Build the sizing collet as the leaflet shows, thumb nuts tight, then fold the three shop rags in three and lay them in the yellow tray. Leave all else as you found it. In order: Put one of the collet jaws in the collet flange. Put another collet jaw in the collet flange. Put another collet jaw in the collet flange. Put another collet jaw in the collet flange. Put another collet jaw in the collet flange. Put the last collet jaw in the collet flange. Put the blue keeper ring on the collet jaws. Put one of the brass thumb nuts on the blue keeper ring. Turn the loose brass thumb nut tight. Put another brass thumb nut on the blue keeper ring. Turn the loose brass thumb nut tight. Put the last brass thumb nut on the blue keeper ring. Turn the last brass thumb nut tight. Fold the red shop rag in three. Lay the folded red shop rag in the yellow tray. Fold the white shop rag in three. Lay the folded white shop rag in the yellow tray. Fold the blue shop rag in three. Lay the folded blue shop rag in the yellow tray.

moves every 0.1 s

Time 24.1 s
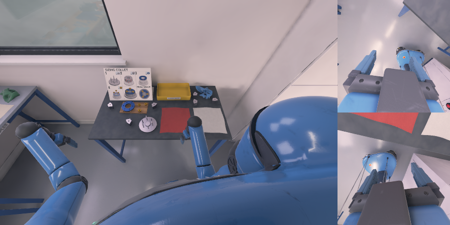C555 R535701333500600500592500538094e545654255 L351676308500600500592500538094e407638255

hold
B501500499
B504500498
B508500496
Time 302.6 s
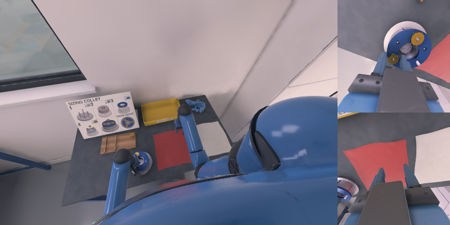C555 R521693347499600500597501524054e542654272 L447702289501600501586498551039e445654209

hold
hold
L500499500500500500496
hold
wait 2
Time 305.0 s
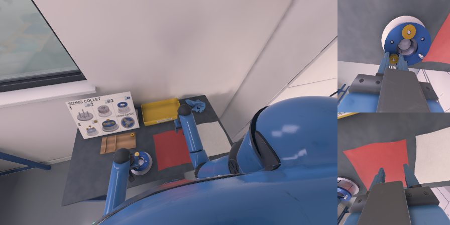C555 R521693347499600500597501524054e542654272 L447702289501600501598499519025e445654209

L500500500500539500500
L500500500500539500500
L500500499500540500496
L500499499500533500500
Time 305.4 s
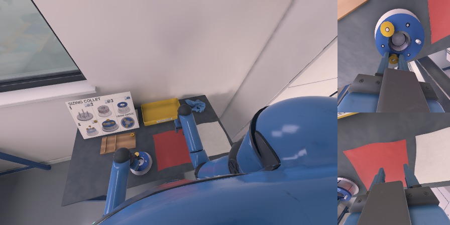C555 R521693347499600500597501524054e542654272 L447702289502600500589499454028e445654210

L500499500500522500500
L500500500500515500500
L500500500500513500506
L500500500500515500500
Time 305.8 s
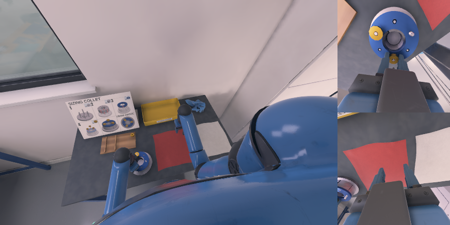C555 R521693347499600500597501524054e542654272 L447702289501600499573499431026e445654210

L500500500500524500500
L500500500500534500500
L500500500500539500500
L500500500500540500506
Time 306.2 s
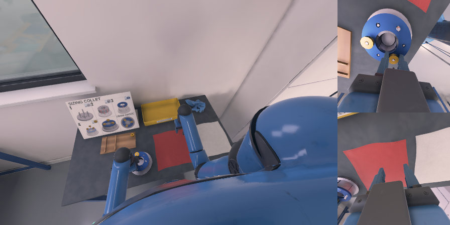C555 R521693347499600500597501524054e542654272 L447703289501600499534499406028e445654210

L500500500500539500500
L500500500499538500500
L500499500499538500506
L500499500500539500506
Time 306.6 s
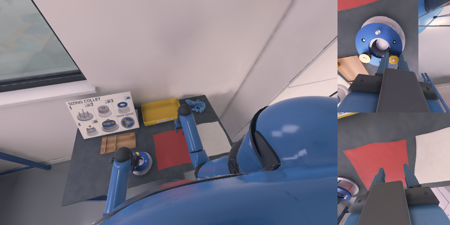C555 R521693347499600500597501524054e542654272 L447703289500600498475498403028e445654211

L500500500500540500500
L501500500500540500500
L500500500500539500500
L500500500500534500506
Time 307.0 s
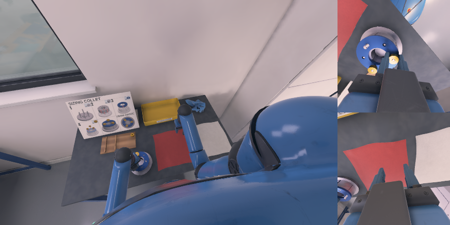C555 R521693347499600500597501524054e542654272 L447703289499600499429499429026e445654211

L500500500499520500500
L500500500499507500506
hold
hold
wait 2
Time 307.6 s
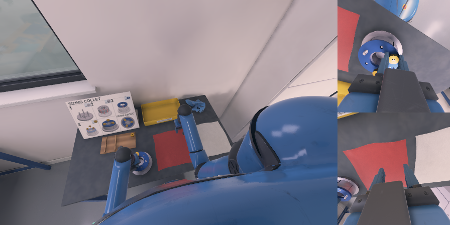C555 R521693347499600500597501524054e542654272 L447703289499600498414499449027e445654211

hold
L500500500500500500513
hold
hold
hold
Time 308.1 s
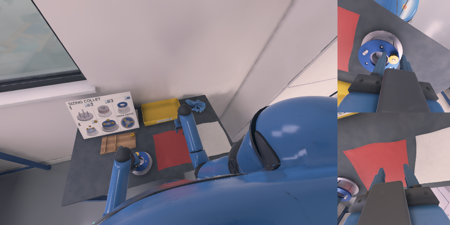C555 R521693347499600500597501524054e542654272 L447703289499600498414499449040e445654211

hold
hold
L500500500501500499500
L500500500502500499500
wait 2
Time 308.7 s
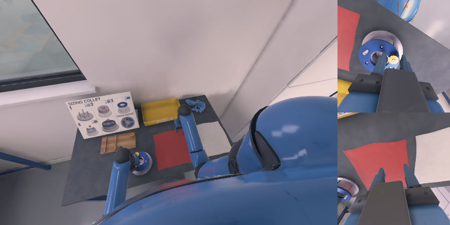C555 R521693347499600500597501524054e542654272 L447703289500600500414500449040e445654210

hold
L500499500500490500500
L500499500500471500500
L500500500500459500500
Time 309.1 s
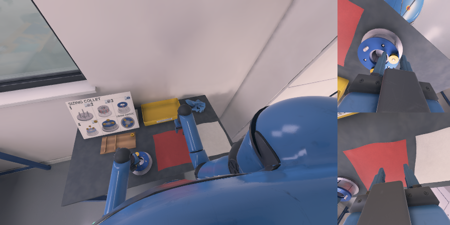C555 R521693347499600500597501524054e542654272 L447702289500600500427500432040e445654210

L500500500500455500500
L500500500499465500500
L500500500499484500500
hold
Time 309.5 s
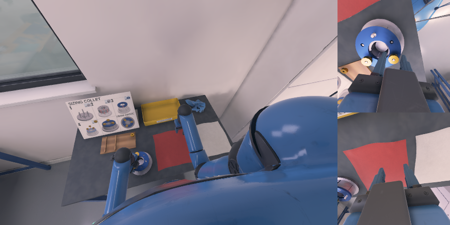C555 R521693347499600500597501524054e542654272 L447703289500600499467500405040e445654210

hold
hold
hold
L500500499501500500491
hold
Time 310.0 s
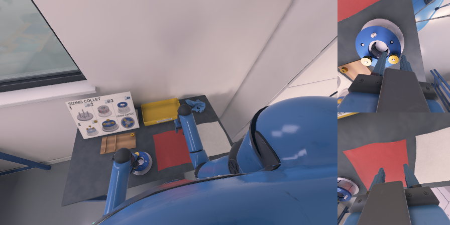C555 R521693347499600500597501524054e542654272 L447703289500600500467500405040e445654210

hold
hold
L500499500499500500491
hold
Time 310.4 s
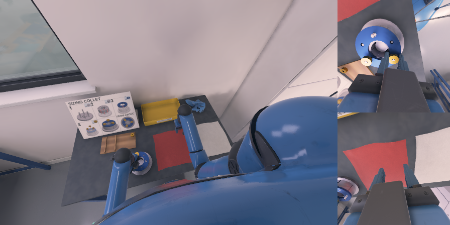C555 R521693347499600500597501524054e542654272 L447703289500600500467500405027e445654210

L500500500500500500491
hold
hold
hold
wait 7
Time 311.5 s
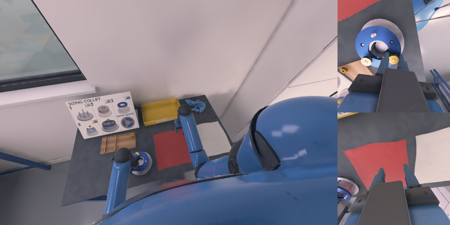C555 R521693347499600500597501524054e542654272 L447703289500600500467500405027e445654210

L500500500500502500500
L500500500500507500500
L500500500500510500500
L500500500500511500500
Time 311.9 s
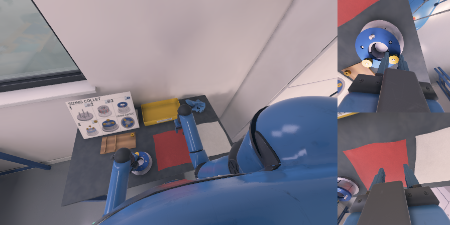C555 R521693347499600500597501524054e542654272 L447703289500600500460500408027e445654210

L500500500500511500500
L500500500500511500500
L500500500500510500500
L500500500500510500500
